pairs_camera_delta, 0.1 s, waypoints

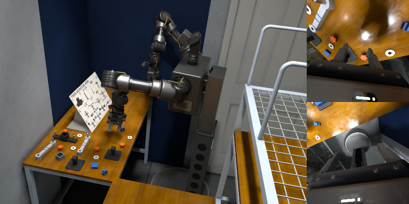R -11 -123 2059, -7 86 50, 33 -46 83, 110. L -259 184 1876, -26 94 24, 80 7 60, 56. Base. Camera 2013, 7 -86 -50

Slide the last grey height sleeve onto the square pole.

R: position x=+0 y=+0 z=-1 | L: position x=-36 y=+22 z=-42 rotation rx=+0.2 ry=-19.9 rz=-0.7 | base forward=+0 left=+0 turn_left=-0.1
